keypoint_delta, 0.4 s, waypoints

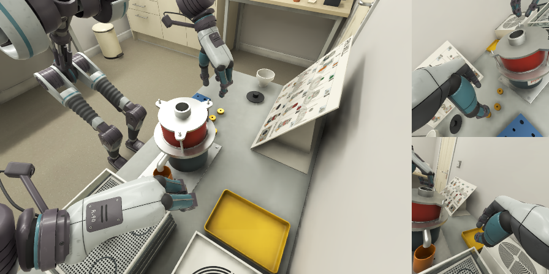R -63 360 135, 36 87 32, 89 -43 16, 15, tips 21 40 153, 30 76 154, 6 75 154. L 32 379 519, 1 100 0, -65 1 76, 39, tips 21 -14 153, 22 -91 155, 9 -55 93. Base. Camera 540, 0 77 63, 100 -1 0

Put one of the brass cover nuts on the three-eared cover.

R500500500495502499503499501t500500500i500500500m500500500 L527562541507499491491499508t500489500i501508499m500500500 B500500500
